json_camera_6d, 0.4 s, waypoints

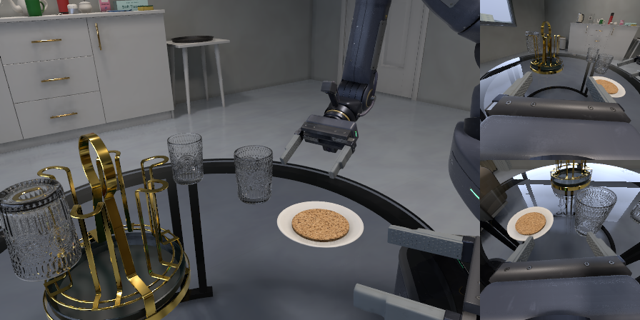R 142 9 785, -56 72 -42, -75 -23 62, 106. L 150 107 388, -82 -12 56, 56 -32 76, 110. Camera 387, -4 -92 -39
{"right": {"position": [0.142, 0.009, 0.785], "rotation": [-0.348, -0.657, -0.668, -0.753, -0.229, 0.617], "gripper": 0.106}, "left": {"position": [0.150, 0.107, 0.388], "rotation": [-0.086, -0.940, -0.331, 0.563, -0.320, 0.762], "gripper": 0.110}}

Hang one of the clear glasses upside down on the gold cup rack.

{"right": {"position": [0.091, -0.015, 0.839], "rotation": [-0.274, -0.752, -0.599, -0.738, -0.236, 0.632], "gripper": 0.098}, "left": {"position": [0.150, 0.107, 0.388], "rotation": [-0.085, -0.940, -0.331, 0.562, -0.320, 0.763], "gripper": 0.110}}
